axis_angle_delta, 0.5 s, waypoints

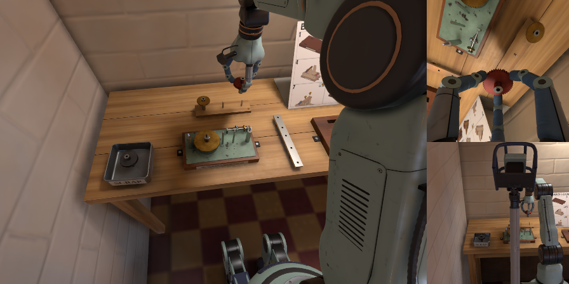R 535 41 172, 1 1 -100, 100 -1 1, 46, tips 0 -30 146, 27 16 146, -28 17 146. Base. Camera 52 200 575, 55 -8 -83, -14 -99 0

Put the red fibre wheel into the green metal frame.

position: -12.5 6.9 -0.5; rotation: 0.09 0.99 -0.08 0.4; gripper: 3.2; thumb: 0.0 1.0 -0.4; index: -1.3 -0.6 -0.4; middle: 1.4 -0.9 -0.5
base: 0.0 0.0 0.0
